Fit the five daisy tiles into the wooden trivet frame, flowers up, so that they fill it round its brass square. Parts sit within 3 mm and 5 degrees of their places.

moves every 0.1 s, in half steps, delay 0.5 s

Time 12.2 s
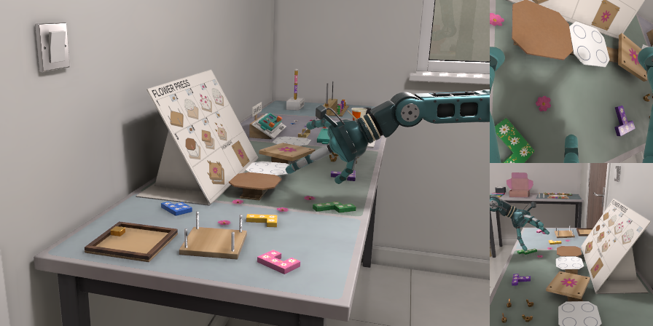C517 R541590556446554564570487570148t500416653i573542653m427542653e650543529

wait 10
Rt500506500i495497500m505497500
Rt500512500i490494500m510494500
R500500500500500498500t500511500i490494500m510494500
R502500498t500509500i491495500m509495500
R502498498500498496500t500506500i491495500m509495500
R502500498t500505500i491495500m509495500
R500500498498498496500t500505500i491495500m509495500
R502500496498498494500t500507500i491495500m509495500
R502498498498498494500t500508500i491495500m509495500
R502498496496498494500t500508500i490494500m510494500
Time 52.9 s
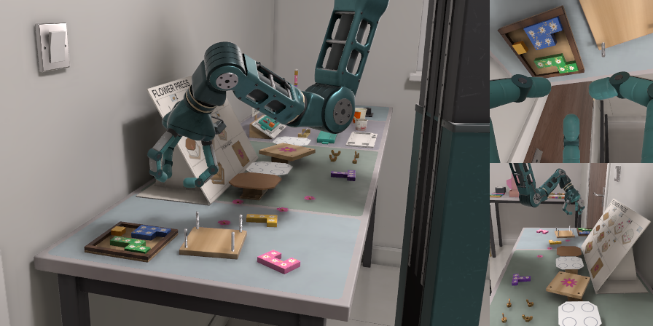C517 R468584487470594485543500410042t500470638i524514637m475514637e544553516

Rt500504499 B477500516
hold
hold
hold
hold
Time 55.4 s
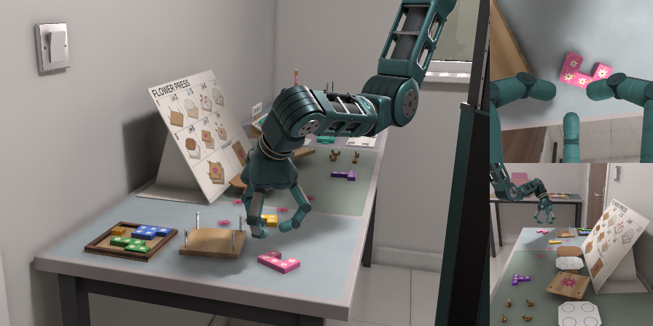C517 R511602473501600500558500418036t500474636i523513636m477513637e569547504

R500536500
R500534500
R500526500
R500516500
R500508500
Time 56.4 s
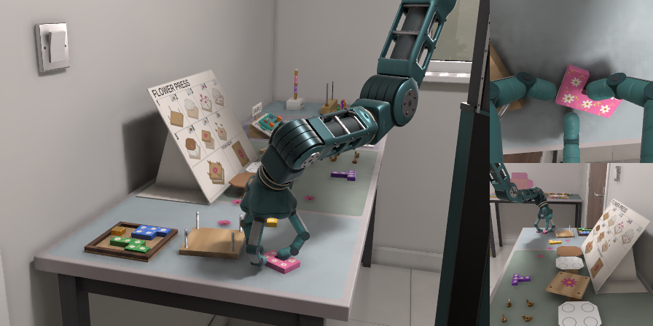C517 R511615473500600500558500418036t500474636i523513636m477513637e568547504

Rt500504500i496497500m505497500
Rt500503500i496497500m505497500
Rt500498500i499500500
Rt500501499i496498498m503498498
Rt500505496i491495493m508495493
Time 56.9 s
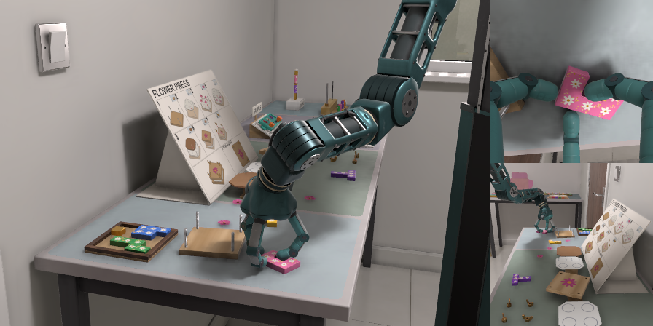C517 R511616473500600500558500418030t500476636i520512637m480512637e568547504

Rt500509495i486492490m513493490
Rt500509495i485491489m514492489
hold
hold
R500474500
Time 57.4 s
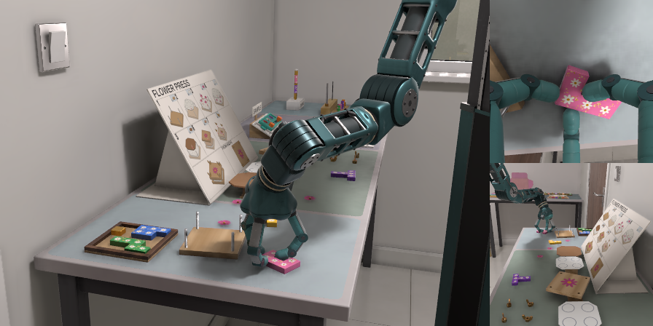C517 R511616473500600500558500418026t500479636i519511637m482510637e568547504

R500448500498500504500
R500430502490502516500
R502422504480508526500
R502426504474520532500
R500438504470532532500
R496452504470542522500
R492462502470548512500
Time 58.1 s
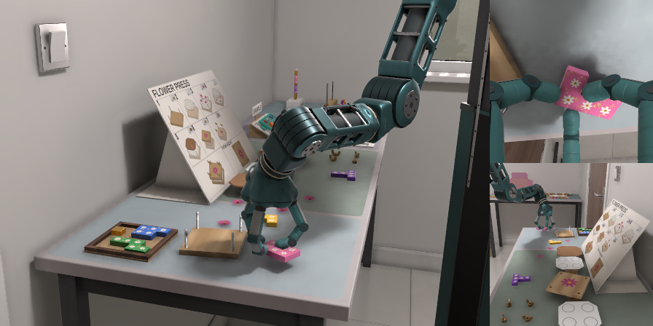C517 R511606473494600497557501418025t500479636i519511637m482510637e571549507

R490472502468548510500
R490480504466548510500
R492484504464546508500
R494486504462544508500
R494490504462542506500
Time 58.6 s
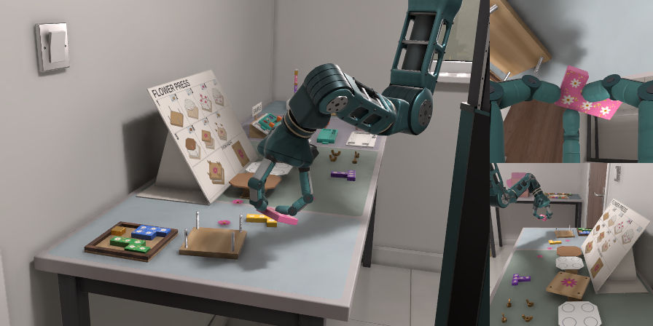C517 R510591473469593479534490406025t500479636i519511637m482510637e579553514

R492490504460542502500
R490492502460542498500
R490492502460544494500
R490494502460542490500
R490496504460542486500
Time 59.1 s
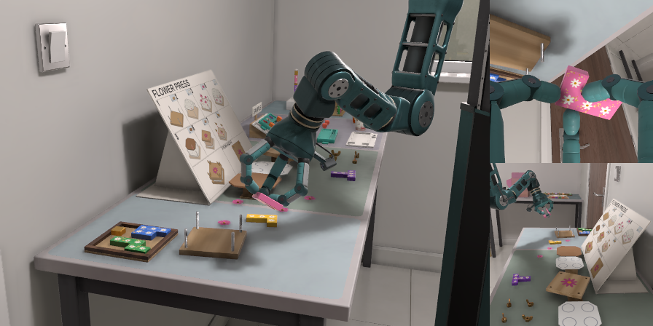C517 R507586474450580467494459409025t500479636i519511637m482510637e581554517

R490498504460542484500
R490498502462542482500
R488500502464540478500
R488500502466540476500
R488498502468542474500
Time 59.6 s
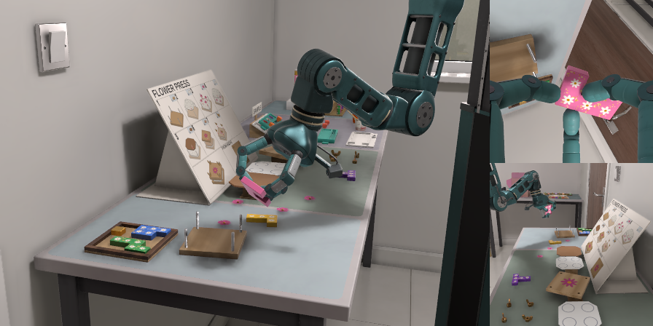C517 R504583474439569462459431440025t500479636i519511637m482510637e582555521

R488498502468542472500
R488498502470542470500
R490500502474542468500
R490498502478542466500
R490498502482542464500
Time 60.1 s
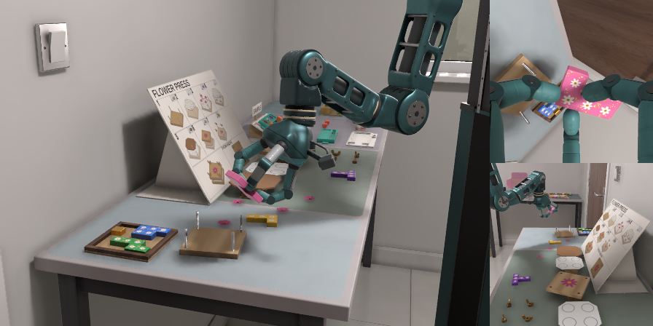C517 R501583475438569463430430487025t500479636i519511637m482510637e580555523

R488498502486542464500
R488498502488544464500
R488498502490546466500
R488500502490548468500
R488500502486550472500
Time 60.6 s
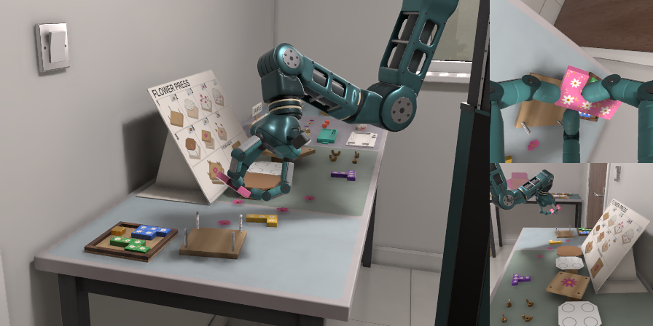C517 R498583476446579469417456534025t500479636i519511637m482510637e573553522

R490498502486552478500
R490498502484554482500
R490500502482556486500
R490500504482556490500
R492500504482554492500
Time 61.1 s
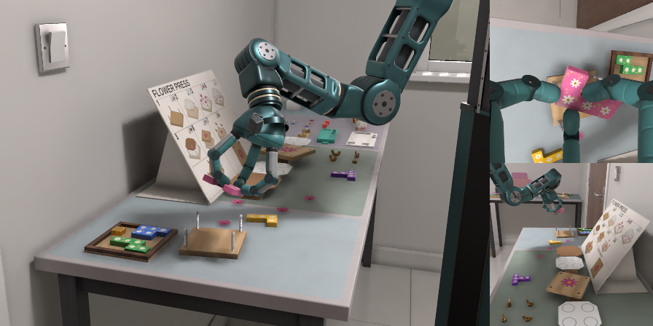C517 R495583476464591480434490574025t500479636i519511637m482510637e564550521

R492500502482552492500
R492500502484548490500
R492500502488536492500
R496500500492522496500
R498500500498510500500
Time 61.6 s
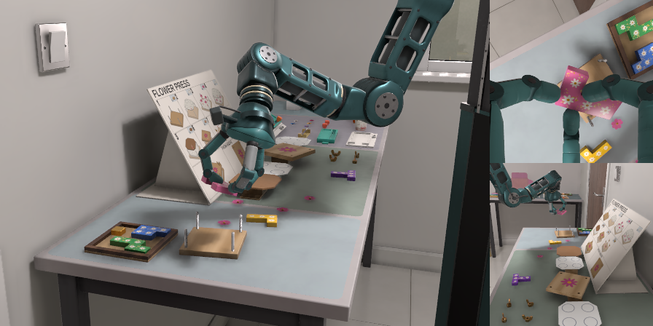C517 R493583477468593483475509596025t500479636i519511637m482510637e566551523

R500498500500504500500
hold
hold
B501500499
Rt500509494i485492489m514493490 B509500494
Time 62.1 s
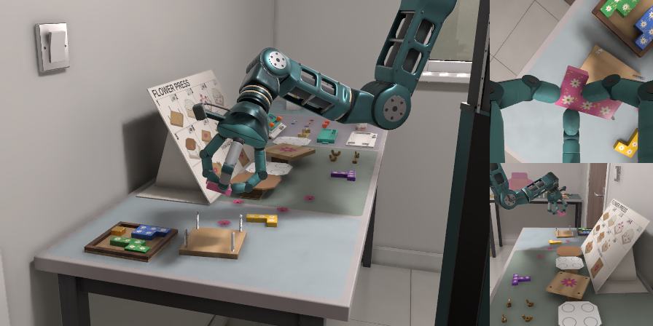C517 R491583477468593483509521597025t500479636i519511637m482510637e571553524

B523500484
B538499471
R488506500 B549498460
R486508502 B554497458
B553497460
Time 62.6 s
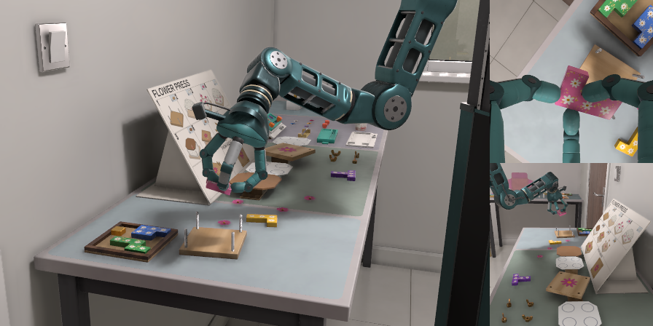C517 R491583477468593483510521597025t500479636i519511637m482510637e571553524

B547498466
B535498476
B519499485
R508494496
hold
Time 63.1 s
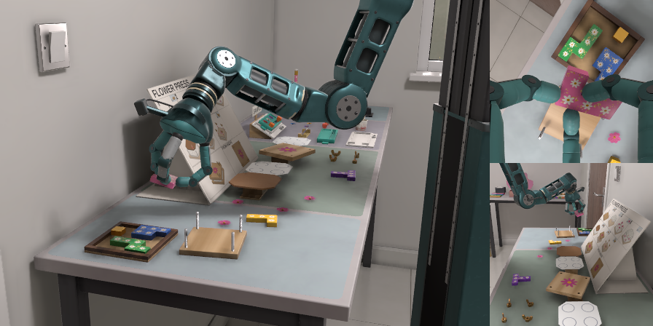C517 R457584490467593488522521595025t500479636i519511637m482510637e543553526

hold
hold
hold
hold
hold
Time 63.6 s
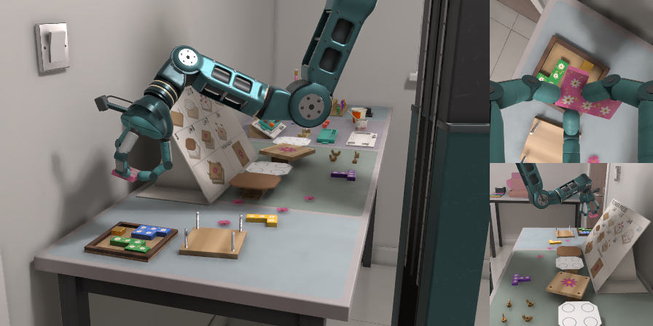C517 R446583496466593489527521594025t500479636i519511637m482510637e533553528

hold
hold
hold
R492506500502504490500 B500500500
R486512500504510480500
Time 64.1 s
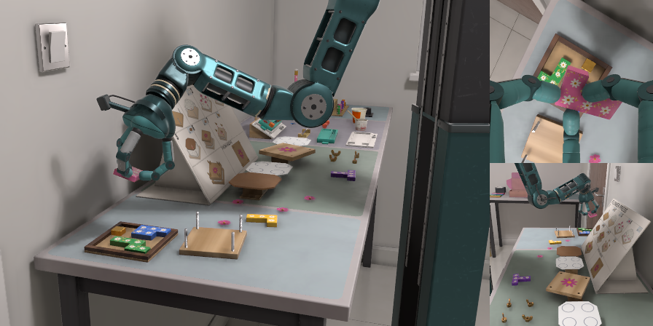C517 R446583495466593489527521594025t500479636i519511637m482510637e533553528

R480514498506514470500
R476522498506516464500
R478548500506516466500i485493490m514493491
R482576500506514474500i485493490m514493491
R490588500504508484500i485493490m514493491
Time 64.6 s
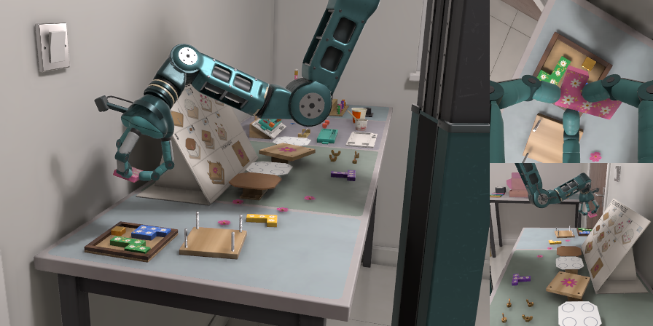C517 R446584495470595491529518594025t500479636i519511637m482510637e532552527

R496584500502504492500i485493490m514493491
R500564500i485493490m514493491
R500540500i485493490m514493491
R502520500i485493490m514493491
Ri485493490m514493491
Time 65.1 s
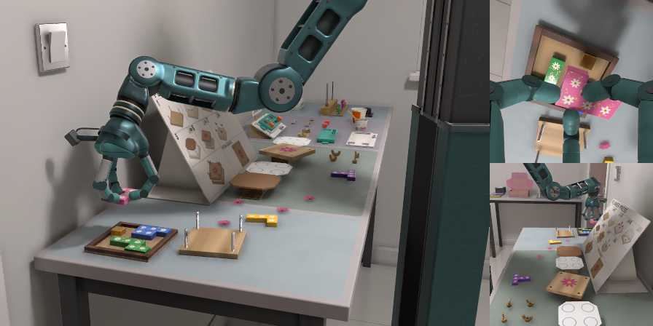C517 R441600495499600499545502589025t500479636i519511637m483510637e515543523

Ri485493489m514493490
Ri485493489m514493490
R500500500i485493490m514493491
R498502500i485493490m514493491
R498506500502500498500i485493490m514493491
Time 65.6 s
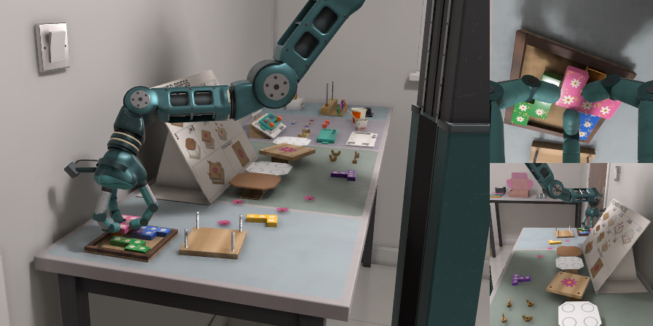C517 R441610495500600499546501589025t500479636i519511637m483510637e513542523

R498508500i484493489m514493490
R498508500i484493489m514493490
R500506500i484493490m514493491
R500506500i484493490m514493491
R500506500i484493489m514493490
Ri484493489m514493490
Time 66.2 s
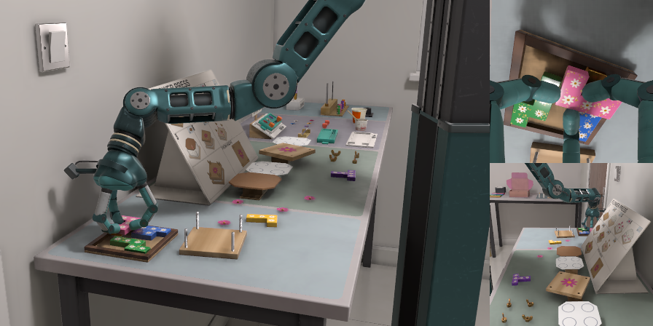C517 R441611495500600500546500589025t500479636i519511637m483510637e513542523

Ri484493489m514493490
Ri484493489m514493490
Ri484493489m514494490
Ri484493489m514494490
Rt500507495i488494492m511495493
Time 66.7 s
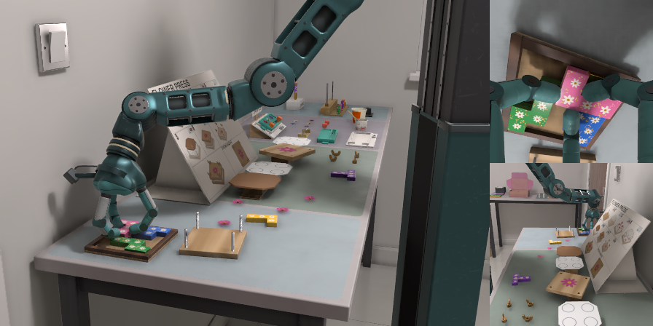C517 R441613495500600500546500589025t500479636i519511637m483510637e512541523

Rt500502499i496498498m504498498
Rt500499500i501500500m499500500
Rt500498500i501501500m499501500
Rt500497500i502501500m498501500
Rt500497500i503502500m496503500
hold
Ri501501499m498501499
hold
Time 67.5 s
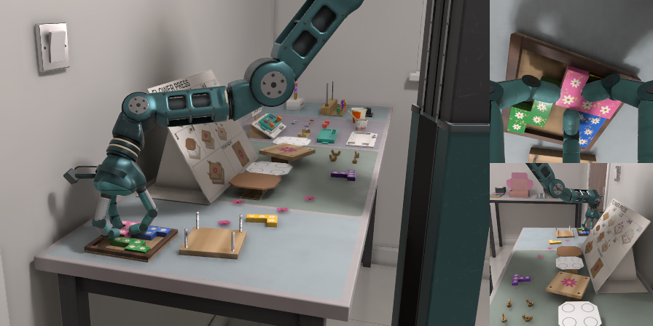C517 R441613495500600500546500589026t500478636i519511637m482510637e512541523

Rt500500501
hold
hold
R500474502
R500448502500502502500t500497500i502501500m497502500
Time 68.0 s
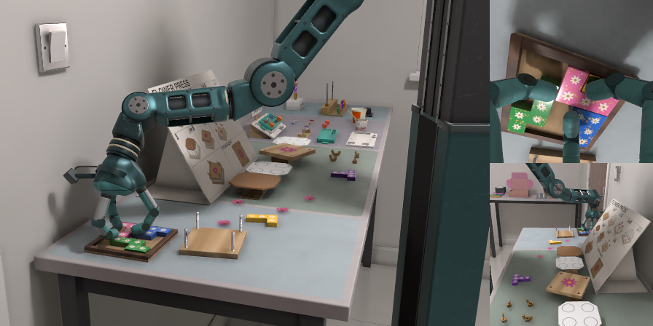C517 R441613495500600500546500589033t500475636i521512637m479512636e512541523

R506432504496504512500i503502500
R516426510492506522500
R530432522490512530500
R544444535490520532500
R561456549488528528500
R575464561488536522500
R587476571490542510500
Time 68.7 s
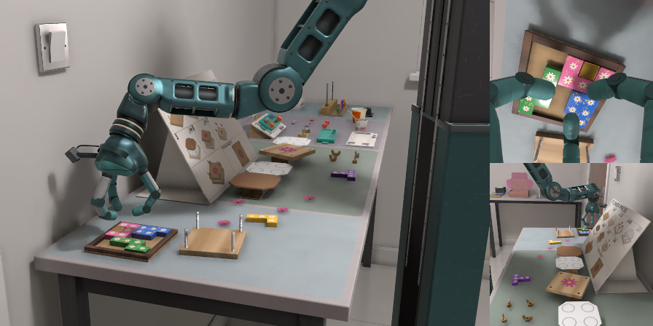C517 R442599496491600497548507587039t500472637i524514637m476514636e520547525

R593486575490546498500
R593494577492548492500
R593500579494548488500
R593502579496548484500
R593502577496548482500
